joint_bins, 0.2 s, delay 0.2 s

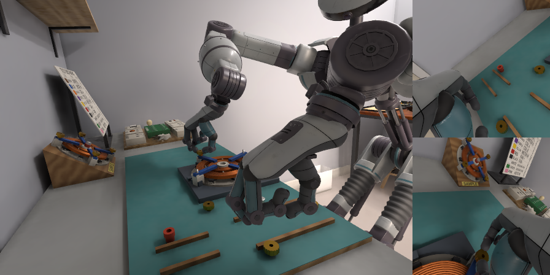R joints 147 25 -123 110 79 -89 139, 714 -93 70, 0 1 -100, 54 -84 -1, 9, tips 24 37 132, 27 77 135, 9 56 78. L joints 145 70 -118 112 72 -51 40, 737 358 89, -1 0 -100, -99 16 0, 19, tips 24 -31 133, 25 -86 135, 9 -54 93. Torso joints 363. Base. Camera 923 626 313, -30 -92 -25, -94 33 -9

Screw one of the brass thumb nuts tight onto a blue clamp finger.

127 125 127 119 143 124 147 0 129 128 127 128 128 128 128 128 128 128 128 128 128 128 128 128 41 128 128 128 128 128 128 128 128 128 129 128 128 128
